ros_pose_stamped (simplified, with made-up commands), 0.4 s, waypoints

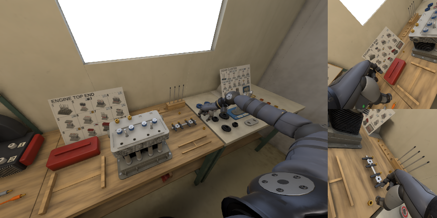R 514 -492 110, -1 1 -100, 83 56 0, 17, tips 15 24 124, 15 69 125, 7 43 74, -10 40 66, -21 39 59. L 470 371 351, -1 0 -100, -91 42 1, 43, tips 15 -7 125, 15 -87 126, 6 -43 74, -10 -40 66, -22 -39 60. Base. Head -23 39. Camera 129 -34 624, 72 -31 -63, -39 -92 0
right_pose: {position: {x: 0.5144, y: -0.4920, z: 0.1096}, orientation: {x: -0.470, y: -0.882, z: -0.003, w: 0.006}}
right_gripper: {position: 0.0168}
right_thumb: {thumb_x: 0.0148, thumb_y: 0.0245, thumb_z: 0.1241}
right_index: {index_x: 0.0153, index_y: 0.0693, index_z: 0.1254}
right_middle: {middle_x: 0.0066, middle_y: 0.0432, middle_z: 0.0744}
right_ring: {ring_x: -0.0099, ring_y: 0.0405, ring_z: 0.0657}
right_little: {little_x: -0.0210, little_y: 0.0391, little_z: 0.0593}
left_pose: {position: {x: 0.4699, y: 0.3711, z: 0.3509}, orientation: {x: 0.539, y: -0.842, z: -0.002, w: 0.003}}
left_gripper: {position: 0.0427}
left_thumb: {thumb_x: 0.0151, thumb_y: -0.0073, thumb_z: 0.1245}
left_index: {index_x: 0.0152, index_y: -0.0866, index_z: 0.1257}
left_middle: {middle_x: 0.0060, middle_y: -0.0433, middle_z: 0.0743}
left_ring: {ring_x: -0.0097, ring_y: -0.0401, ring_z: 0.0657}
left_little: {little_x: -0.0215, little_y: -0.0387, little_z: 0.0595}
base: {forward: 0.0000, left: 0.0000, turn_left: 0.000}
head: {pan: -0.404, tilt: 0.678}

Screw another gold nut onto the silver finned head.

right_pose: {position: {x: 0.5111, y: -0.5175, z: 0.0504}, orientation: {x: -0.499, y: -0.867, z: -0.001, w: 0.004}}
right_gripper: {position: 0.0176}
right_thumb: {thumb_x: 0.0148, thumb_y: 0.0235, thumb_z: 0.1241}
right_index: {index_x: 0.0151, index_y: 0.0692, index_z: 0.1254}
right_middle: {middle_x: 0.0065, middle_y: 0.0431, middle_z: 0.0745}
right_ring: {ring_x: -0.0099, ring_y: 0.0403, ring_z: 0.0650}
right_little: {little_x: -0.0207, little_y: 0.0393, little_z: 0.0589}
left_pose: {position: {x: 0.4698, y: 0.3712, z: 0.3508}, orientation: {x: 0.539, y: -0.842, z: -0.002, w: 0.003}}
left_gripper: {position: 0.0424}
left_thumb: {thumb_x: 0.0153, thumb_y: -0.0071, thumb_z: 0.1247}
left_index: {index_x: 0.0152, index_y: -0.0868, index_z: 0.1257}
left_middle: {middle_x: 0.0060, middle_y: -0.0433, middle_z: 0.0736}
left_ring: {ring_x: -0.0098, ring_y: -0.0395, ring_z: 0.0649}
left_little: {little_x: -0.0213, little_y: -0.0386, little_z: 0.0595}
head: {pan: -0.401, tilt: 0.679}
